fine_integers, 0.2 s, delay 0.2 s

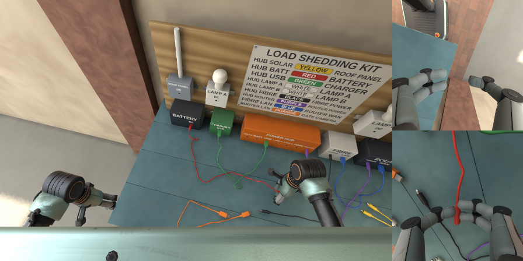R 308 -321 39, -2 2 -100, 84 -54 -3, 3, tips 0 -11 128, 12 8 130, -12 10 130. L 256 342 79, 0 0 -100, -1 100 0, 36, tips 0 27 130, 12 -26 130, -12 -26 131. Base. Head 0 58. Camera 118 0 817, 52 0 -85, 0 -100 0
30820,-32066,3948,-27303,-14978,200,312,0,-1133,12787,1151,816,12960,-1152,963,13036,25617,34169,7885,112,-31396,-47,3580,0,2691,12981,1152,-2594,13037,-1151,-2605,13060,0,0,0,8,10202

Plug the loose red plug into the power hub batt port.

36195,-29464,8812,-22169,-21361,740,0,0,564,11558,1151,-634,12017,-1151,-723,12009,25742,34199,7817,115,-31386,-28,3574,0,2684,12983,1151,-2576,13035,-1151,-2667,13077,-3,21,1,-15,10184
